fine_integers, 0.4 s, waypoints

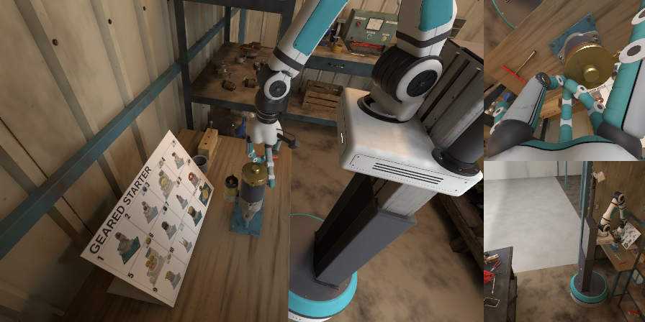R 372 150 1021, 0 0 -100, 99 16 0, 5, tips 0 -9 145, 117 -38 125, 8 1 140, -4 15 148, -112 -36 129. Camera 325 664 1498, 14 -70 -70, -96 -27 8
37186,14995,102120,-20312,-23947,5,545,0,-852,14514,11689,-3846,12471,797,85,14031,-433,1503,14753,-11175,-3593,12920

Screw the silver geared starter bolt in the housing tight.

37395,14887,102053,-28460,-13405,-27,0,0,-166,14106,11707,-3825,12363,315,261,13918,-718,1461,14848,-11169,-3588,12929
